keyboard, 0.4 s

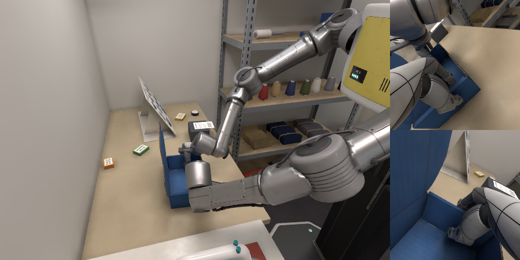R -56 667 811, -23 97 3, -23 -8 97, 14, tips 16 36 133, 25 67 135, 7 65 134, -11 64 131. L 10 648 589, -7 100 0, 0 0 -100, 3, tips 17 -39 134, 25 -60 136, 5 -57 134, -11 -55 131. Base. Camera 700, 0 51 86, 100 0 0

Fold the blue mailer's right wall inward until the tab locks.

R> a1 r8 w2 k8 q2 l1 x13 thumb 2 17 -9 index -2 -11 -5 middle -1 -6 -3 ring 0 -5 -2 L> x3 middle 1 1 -1
